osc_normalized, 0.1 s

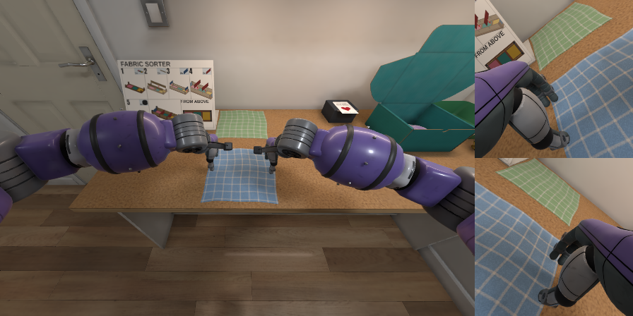R 558 -114 54, 1 0 -100, 100 -1 1, 49, tips 14 15 124, 21 79 125, 4 79 125, -13 80 122. L 564 84 63, 1 0 -100, -100 3 -1, 50, tips 15 -15 124, 21 -79 125, 4 -80 125, -13 -80 122. Base. Head 0 46. Camera 186 0 464, 70 0 -72, 0 -100 0

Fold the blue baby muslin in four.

[0.003, 0.002, -0.034, 0.000, 0.000, 0.000, -0.03, 0.000, 0.000, 0.000, 0.000, 0.000, 0.000, 0.000, 0.000, 0.000, 0.000, 0.000, 0.000, 0.004, 0.001, -0.055, 0.000, 0.000, 0.000, -0.04, 0.000, 0.000, 0.000, 0.000, 0.000, 0.000, 0.000, 0.000, 0.000, 0.000, 0.000, 0.000, 0.000, 0.000, 0.000, 0.000, 0.000]
